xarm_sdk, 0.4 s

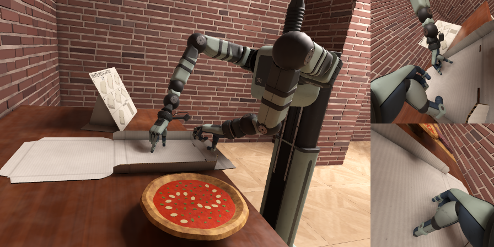R 541 -48 813, 0 1 -100, 71 70 0, 50, tips 12 -4 105, 12 82 106, 5 37 60, -9 34 54. L 417 104 883, 32 -28 -90, -66 62 -43, 31, tips 12 -10 91, 13 -70 91, 5 -37 63, -9 -34 55. Base. Camera 745 879 1207, -30 -91 -29, -95 29 10
right.set_servo_cartesian([541.3, -47.7, 813.0, 179.9, -0.4, 134.8])
right.set_gripper_position(532)
right.move_thumb(12.3, -3.7, 105.2)
right.move_index(12.1, 82.0, 105.9)
right.move_middle(4.9, 36.6, 60.3)
right.move_ring(-8.6, 34.0, 53.7)
left.set_servo_cartesian([417.4, 103.9, 883.2, -154.7, 0.6, -132.9])
left.set_gripper_position(325)
left.move_thumb(12.5, -9.8, 90.7)
left.move_index(12.8, -69.6, 91.5)
left.move_middle(5.3, -36.7, 62.8)
left.move_ring(-8.8, -33.7, 55.3)
base.move(0.0, 0.0, 0.0)

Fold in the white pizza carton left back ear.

right.set_servo_cartesian([538.8, -51.0, 803.3, 180.8, -0.4, 134.8])
right.set_gripper_position(242)
right.move_thumb(13.4, 16.6, 106.3)
right.move_index(13.7, 61.4, 107.2)
right.move_middle(4.9, 36.6, 55.7)
right.move_ring(-8.5, 33.6, 50.9)
left.set_servo_cartesian([515.5, 121.6, 878.9, -153.4, 0.6, -125.4])
left.set_gripper_position(330)
left.move_thumb(13.1, -8.8, 91.0)
left.move_index(12.8, -70.1, 91.7)
left.move_middle(5.3, -36.7, 63.0)
left.move_ring(-8.8, -33.8, 55.4)
base.move(-0.1, 0.0, 0.0)
